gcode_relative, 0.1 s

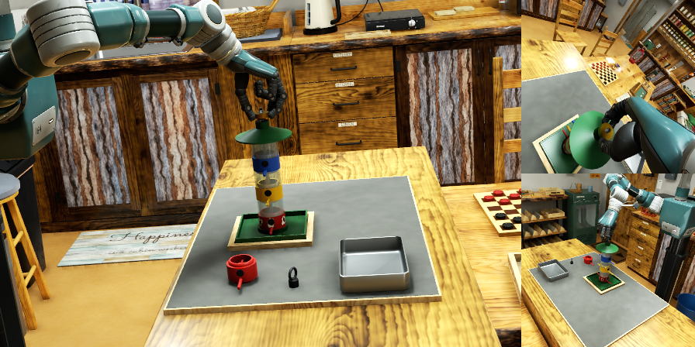R 580 -19 274, 0 -1 -100, 91 42 -1, 23, tips 14 28 124, 24 67 125, 5 66 125, -10 41 57, -22 41 52. Base. Camera 791 -1610 644, -13 95 -30, 99 11 -10

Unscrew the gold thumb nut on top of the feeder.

G91 G1 X1.1 Y0.1 Z0.1 A-0.2 B-0.4 C3.8 S8.2
